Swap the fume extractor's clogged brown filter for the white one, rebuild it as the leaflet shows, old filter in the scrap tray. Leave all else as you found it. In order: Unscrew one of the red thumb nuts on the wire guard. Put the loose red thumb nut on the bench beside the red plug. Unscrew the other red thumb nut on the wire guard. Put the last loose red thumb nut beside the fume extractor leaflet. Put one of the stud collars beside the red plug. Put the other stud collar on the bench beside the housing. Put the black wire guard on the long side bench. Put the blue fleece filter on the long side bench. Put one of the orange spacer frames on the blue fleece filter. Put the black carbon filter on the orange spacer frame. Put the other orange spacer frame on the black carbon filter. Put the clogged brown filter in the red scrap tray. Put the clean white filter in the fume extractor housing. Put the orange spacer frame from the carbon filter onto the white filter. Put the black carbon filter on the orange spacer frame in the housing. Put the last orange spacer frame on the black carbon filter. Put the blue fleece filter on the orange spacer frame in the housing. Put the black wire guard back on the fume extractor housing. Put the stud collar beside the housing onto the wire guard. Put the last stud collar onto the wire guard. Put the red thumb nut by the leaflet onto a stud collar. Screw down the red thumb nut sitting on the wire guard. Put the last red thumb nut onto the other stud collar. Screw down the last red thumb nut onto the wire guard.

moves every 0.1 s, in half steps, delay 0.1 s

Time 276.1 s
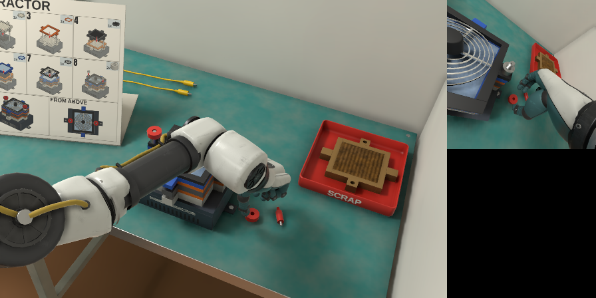C543 R527665396500600500557500582036t515521624i523572625m506572625r490540566l479539559e451599330

hold
hold
R496498499
hold
R496496499
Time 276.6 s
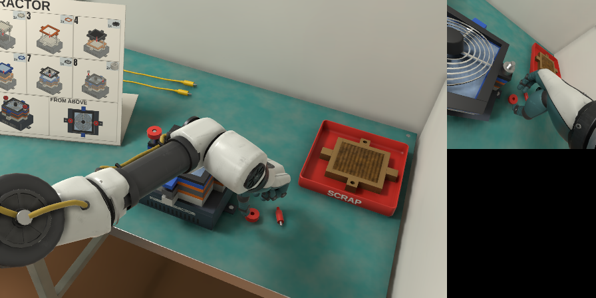C543 R527665396500600500557500582036t515521624i523572625m506572625r490540566l479539559e451599330

hold
hold
hold
hold
R497498500
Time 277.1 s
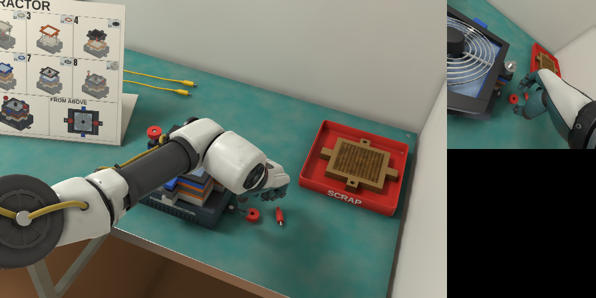C543 R527665396500600500557500582036t515521624i523572625m506572625r490540566l479539559e451599329

R499504502
R499512502
R500524503
R499532502
R499528502
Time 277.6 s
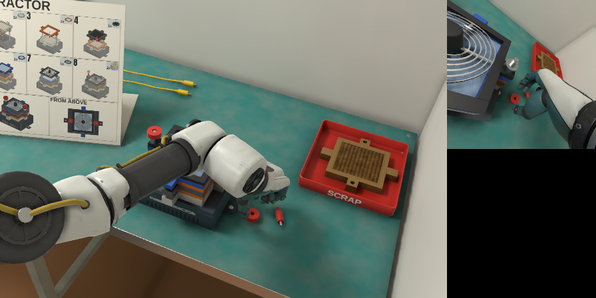C543 R527668397500600500557500582036t515521624i523572625m506572625r490540566l479539559e450599332

R497518500t500505500i500496500m500496500
R497508500
R496506499i500496500m500496500
R498500499t500504500i500496500m500496500
R498500499t500504500i500496500m500496500
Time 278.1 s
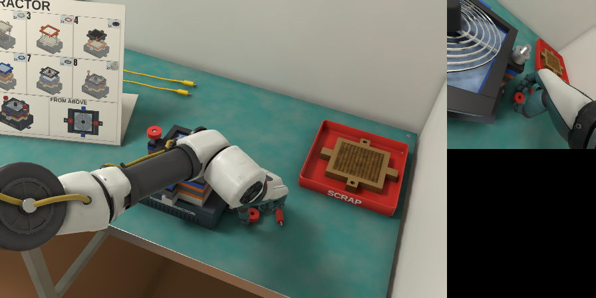C543 R528673397500600500557500582028t515526624i523569625m506569625r490540566l479539559e449600337

Ri500496500m500496500
Rt500499500i500496500m500499500
Ri500496500m500501500
Rt500501500i500500499m500499500
Rt501510498i500498499m500496499r500500499l500500499
